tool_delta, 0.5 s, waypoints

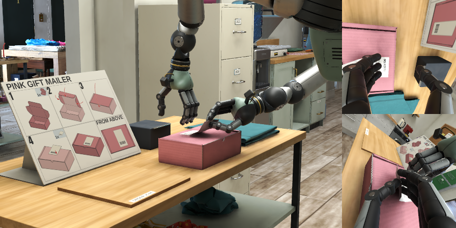R 126 317 1620, -88 26 -39, -45 -70 55, 0, tips 0 -6 143, 23 5 146, 0 8 146, -23 7 145. L 9 298 1654, -12 99 8, -81 -14 58, 79, tips 0 49 145, 23 -48 147, 0 -48 147, -23 -48 147. Camera 433, 0 18 98, 100 0 0

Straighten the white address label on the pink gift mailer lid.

R500500500500501499501t500499500i500500500m500498499r500500501 L464497527499500499501t500500500m500500500r500499500
